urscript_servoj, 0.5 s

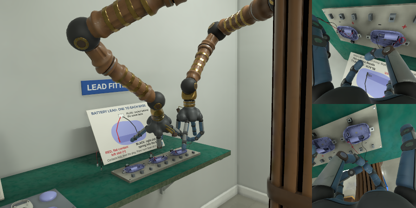R joints 23 87 -139 113 62 -48 -105, 479 -91 944, 0 0 -100, -89 -47 0, 1, tips 0 -10 163, 129 0 170, 0 10 163, -129 0 170. L joints 35 76 -136 110 12 -37 76, 581 20 945, 39 -42 -82, -55 61 -57, 12, tips 0 16 163, 144 0 160, 0 -16 163, -146 0 158. Torso joints 598. Base. Camera -320 846 1302, 74 -66 -13, -67 -74 -4
servoj([0.3929, 1.5157, -2.4229, 1.9714, 1.0774, -0.8348, -1.8258]) # right
rq_move(254) # right
set_thumb([0.000, -0.010, 0.163]) # right
set_index([0.129, 0.000, 0.170]) # right
set_middle([0.000, 0.010, 0.163]) # right
set_ring([-0.129, 0.000, 0.170]) # right
servoj([0.6154, 1.3219, -2.3776, 1.9177, 0.2115, -0.6387, 1.3186]) # left
rq_move(239) # left
set_thumb([0.000, 0.016, 0.163]) # left
set_index([0.144, 0.000, 0.160]) # left
set_middle([0.000, -0.016, 0.163]) # left
set_ring([-0.146, 0.000, 0.158]) # left
set_torso([0.598])
set_base([0.000, 0.000, 0.0000])

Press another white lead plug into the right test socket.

rq_move(255) # right
set_thumb([0.000, -0.008, 0.161]) # right
set_index([0.130, 0.000, 0.170]) # right
set_middle([0.000, 0.008, 0.161]) # right
set_ring([-0.130, 0.000, 0.169]) # right
servoj([0.6071, 1.2868, -2.3775, 1.8816, 0.1984, -0.6342, 1.3120]) # left
set_index([0.146, 0.000, 0.157]) # left
set_base([0.000, 0.000, -0.0001])
